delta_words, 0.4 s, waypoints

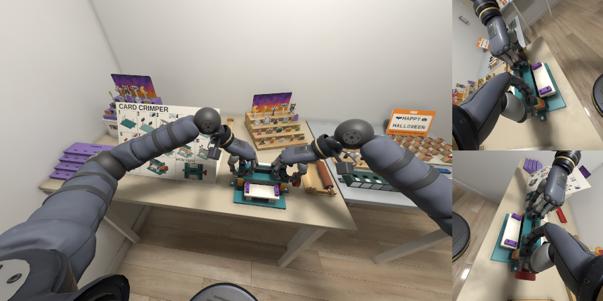R 202 408 319, 1 100 -1, -92 1 38, 30, tips 14 24 124, 24 69 125, 6 69 125, -10 41 62, -22 40 56. L 54 408 344, -1 100 1, -100 -1 -4, 31, tips 15 -24 125, 24 -70 126, 7 -70 125, -10 -41 63, -22 -40 57. Base. Camera 522, 0 67 74, 100 0 0

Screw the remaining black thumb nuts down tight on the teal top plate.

R right 2 away 1 ccw 52 close 6t501504500i500498500m500496500r500499504l501499503 L left 1 near 1 ccw 52 close 10t500494500i499506500m500505500r500501503l501501502 B500500500
